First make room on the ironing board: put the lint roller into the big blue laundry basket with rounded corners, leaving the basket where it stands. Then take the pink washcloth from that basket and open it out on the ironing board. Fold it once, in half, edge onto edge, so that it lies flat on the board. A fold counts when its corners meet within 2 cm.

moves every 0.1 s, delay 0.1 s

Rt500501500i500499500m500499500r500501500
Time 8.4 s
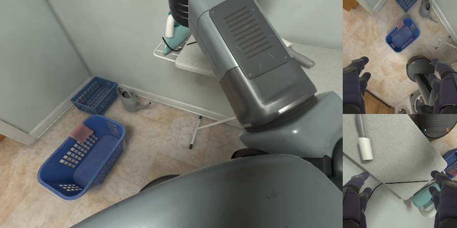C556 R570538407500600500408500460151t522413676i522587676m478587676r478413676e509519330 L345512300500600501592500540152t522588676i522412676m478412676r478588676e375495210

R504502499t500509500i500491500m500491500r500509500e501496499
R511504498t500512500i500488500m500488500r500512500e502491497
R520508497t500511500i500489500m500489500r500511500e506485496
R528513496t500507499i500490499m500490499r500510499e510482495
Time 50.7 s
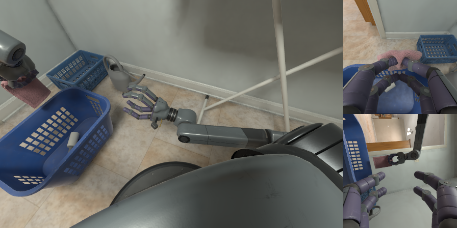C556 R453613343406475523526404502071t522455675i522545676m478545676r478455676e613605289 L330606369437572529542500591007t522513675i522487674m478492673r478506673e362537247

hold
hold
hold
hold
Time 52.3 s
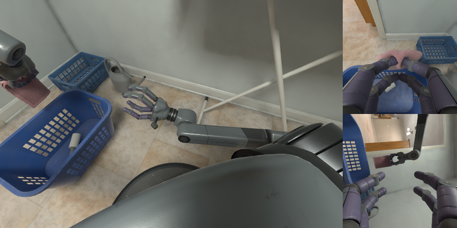C556 R453613343406475523526404502071t522455675i522545676m478545676r478455676e613605289 L330606369437572529542500591007t522513675i522487674m478492673r478506673e362537247

R500476500e501478500 L500476500e500478500
R500474500e501479499 L501474500e500478499
R500476499e501480499 L500476500e500479499
R500480499e500480500 L500479500e500480500
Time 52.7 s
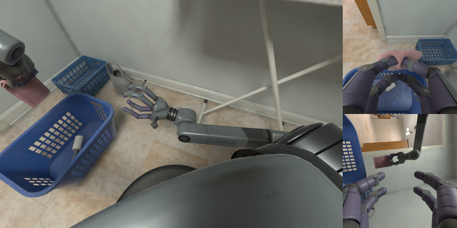C556 R453611343406475523526404502071t522455675i522545676m478545676r478455676e614604289 L330605369437572529542500591007t522513675i522487674m478492673r478506673e362535246

R500480500e500480500 L500480500e500480500
R500479500e500480500 L500479500e500480500
R500479500e500480500 L500479500e500480500
R500481500e500480500 L500481500e500480500
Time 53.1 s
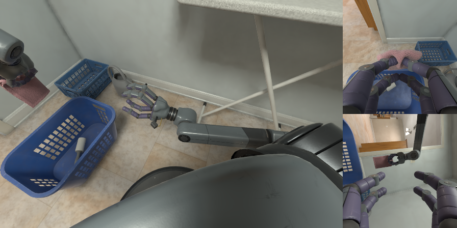C556 R453611343406475523526404502071t522455675i522545676m478545676r478455676e614604289 L330605369437572529542500591007t522513675i522487674m478492673r478506673e362535246

R500481500e500480500 L500481500e500480500
R500481500e500480500 L500481500e500480500
R500480500e500480500 L500479500e500479500
R500480500e500480500 L500480500e500480500
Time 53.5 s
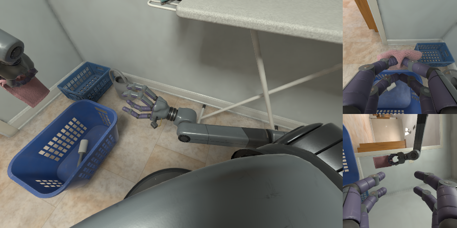C556 R453611343406475523526404502071t522455675i522545676m478545676r478455676e614605289 L329605369437572529542500591007t522513675i522487674m478492673r478506673e362536246

R501479500e500480500 L500479500e500480500
R500479500e500480500 L500479499e500480499
R500480500e500480500 L500480499e500480500
R500481500e500480500 L500481500e500480500
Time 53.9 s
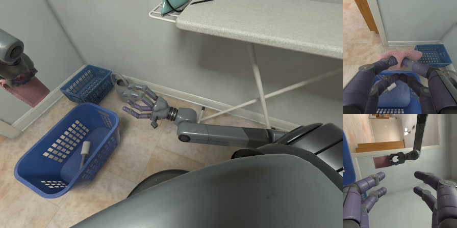C556 R453611343406475523526404502071t522455675i522545676m478545676r478455676e614604289 L329605369437572529542500591007t522513675i522487674m478492673r478506673e362535246

R500480500e500480500 L500479501e500480500
R500479500e500480500 L501478500e500480500
R500480500e500480500 L501480499e500480500
R500481500e500480500 L500481500e500480500
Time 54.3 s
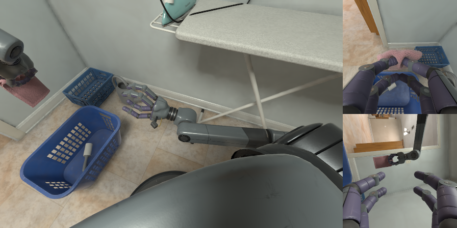C556 R453611343406475523526404502071t522455675i522545676m478545676r478455676e614604289 L330605369437572529542500591007t522513675i522487674m478492673r478506673e362535246

R500479500e500480500 L500480500e500480500
R500480500e500480500 L500480500e500480500
R501481499e500480500 L500480500e500480500
R500480500e500480500 L500480500e500480500
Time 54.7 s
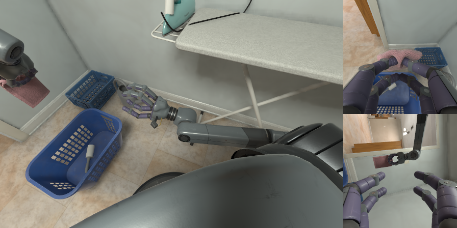C556 R453611343406475523526404502071t522455675i522545676m478545676r478455676e614604289 L330605369437572529542500591007t522513675i522487674m478492673r478506673e362535246

R500479500e500480500 L500479500e500480500
R500480500e500480500 L500480500e500480500
R500481500e500480500 L500480500e500480500
R500480500e500480500 L500480500e500480500
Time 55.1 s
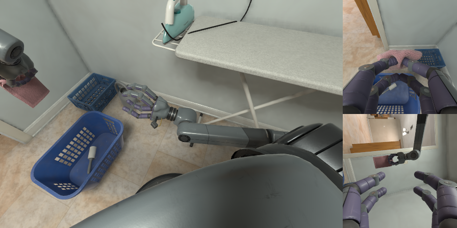C556 R453611343406475523526404502071t522455675i522545676m478545676r478455676e614604289 L330605369437572529542500591007t522513675i522487674m478492673r478506673e362535246

R500480500e500480500 L500480500e500480500
R500479500e500480500 L500479500e500480500
R500479500e500480500 L500479500e500480500
R500480499e500480500 L500480499e500480500
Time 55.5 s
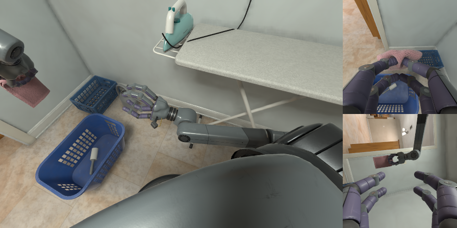C556 R453611343406475523526404502071t522455675i522545676m478545676r478455676e614604289 L330605369437572529542500591007t522513675i522487674m478492673r478506673e362535246

R500481499e500480500 L500481499e500480500
R500480500e500480500 L500479500e500480500
R500480500e500480500 L500479500e500480500
R501480500e500480500 L500480500e500480500
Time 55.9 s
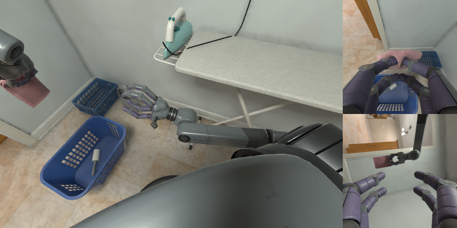C556 R453611343406475523526404502071t522455675i522545676m478545676r478455676e614604289 L329605369437572529542500591007t522513675i522487674m478492673r478506673e362535246

R501482500e500480500 L500482500e500481500
R500485500e499481501 L501485500e500481501
R500488500e499484501 L501488500e500484501
R500491500e499489500 L500491500e500490500
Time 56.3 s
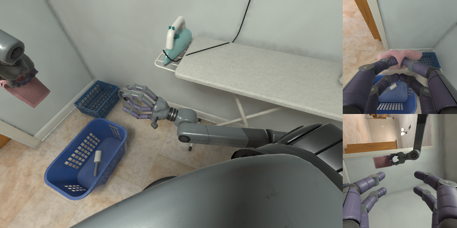C556 R453613343406475523526404502071t522455675i522545676m478545676r478455676e613605289 L330606369437572529542500591007t522513675i522487674m478492673r478506673e362537247

R500494500e500494500 L500495500e500495500
hold
L500499500
L500498500
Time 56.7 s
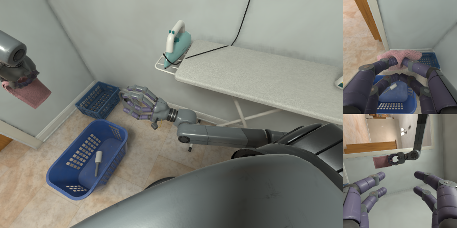C556 R453613343406475523526404502071t522455675i522545676m478545676r478455676e613605289 L330607369437572529542500591007t522513675i522487674m478492673r478506673e362537247

hold
hold
hold
R501495496500497499500 L508498499501499499500
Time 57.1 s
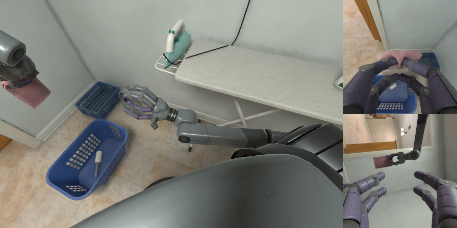C556 R453613343406475523526404502071t522455675i522545676m478545676r478455676e613605289 L330607369437572529542500591007t522513675i522487674m478492673r478506673e362537247

R502490492500494498500 L517496499501497497500
R504484487501491497500 L528493499501495495500
R506480483501487496500 L538491498502493494500
R508476481501484495500 L545489497503491492500
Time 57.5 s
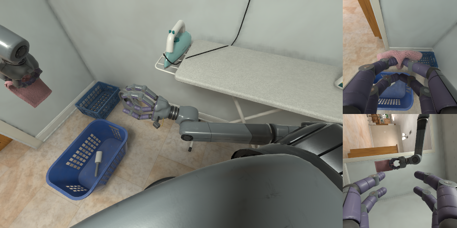C556 R454608338403478513522403504071t522455675i522545676m478545676r478455676e618593297 L339605369440575527537496593006t522513675i522487674m478492673r478506673e363536248

R510474479501483494500 L549488497503491491500
R513473479500483493500 L551488497502491491500
R516472480500483492500 L551488497502490491500e508493513
R521472483501484490500 L551488498503490491500e509491513
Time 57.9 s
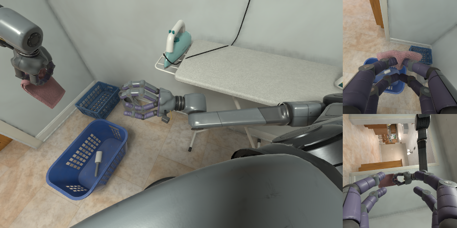C556 R459597329401489488511401508071t522455675i522545676m478545676r478455676e623571304 L361600367447581522523488597006t522513675i522487674m478492673r478506673e365533252

R526473486501485488500 L550488497503491491500
R532474489501487487500 L551489497503491491500
R537476493501489485500t500504500i500496500m500496500r500504500 L550489497502490491500
R543479499502492483500t500512500i500488500m500488500r500512500 L550489497502491490500
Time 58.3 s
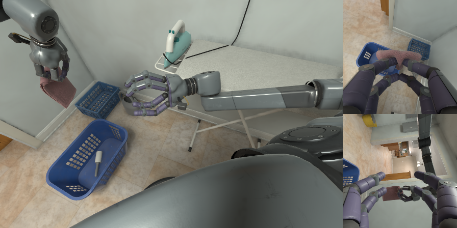C556 R472586322405508469490401507071t522455675i522545676m478545676r478455676e629550297 L384595366455587519506481598006t521512675i522487674m478492673r478506673e369531258

R547482504502495483500i500488500m500488500 L550489497503491490500
R549485508502498483500t500511500i500488500m500488500r500512500 L550489496503490491500
R549488512502501483500t500501500i500497500m500497500r500502500 L550489496503491491500
R549491516503503483500t500506499i500490498m500490498r500509498 L550489497503491491500e512494514
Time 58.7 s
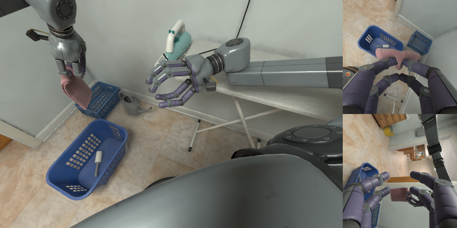C556 R496579325413537467460408504044t522469676i522532676m478532676r478468676e631526280 L410590364466593518487477596006t521512675i522487674m478492673r478506673e373530264

R549494518503505484500t500501500i500499500m500499500r500501500e494464462 L550489497503491491500
R549496519503506484500t500506499i500492498m500492498r500508498e492470466 L550488497503491491500
R548497520504506484500t500501501i500500501m500500501r500501501 L550489496502491491500
R547497521504507484500t500503499i500495499m500495499r500505499 L550489496502491491500
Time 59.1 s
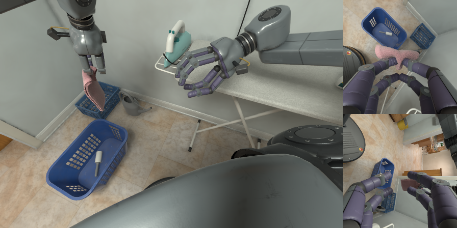C556 R518578334422559478439421504034t522473675i522526675m478526675r478474674e628511264 L433585362476596517470476592006t521512675i522487674m478492673r478506673e379528271

R547498521504508484500t500509498i500487497m500487497r500512497 L550490497503491490500
R547498521504507484500t500500501i500502501m500502501r500499501e493490482 L550489497503491490500
R546498521504507485500e501503487 L550489496503490491500
R547498521504508485500i500508502e505509490 L550489497503490491500
